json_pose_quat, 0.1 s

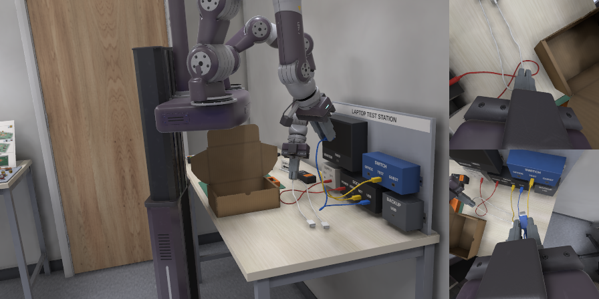R 369 -179 311, 40 41 -82, 71 -70 -1, 16. L 287 136 95, -16 -44 -88, -94 34 0, 2. Base. Camera 219 -1294 540, -12 97 -22, 99 11 -7
{"right": {"position": [0.369, -0.179, 0.311], "rotation": [0.119, -0.881, -0.365, -0.276], "gripper": 0.016}, "left": {"position": [0.287, 0.136, 0.095], "rotation": [0.200, 0.557, -0.795, 0.138], "gripper": 0.002}, "base": [0.000, 0.000, 0.000]}

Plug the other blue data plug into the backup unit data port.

{"right": {"position": [0.369, -0.179, 0.312], "gripper": 0.000}, "left": {"position": [0.293, 0.175, 0.094], "rotation": [0.201, 0.557, -0.794, 0.137], "gripper": 0.000}}
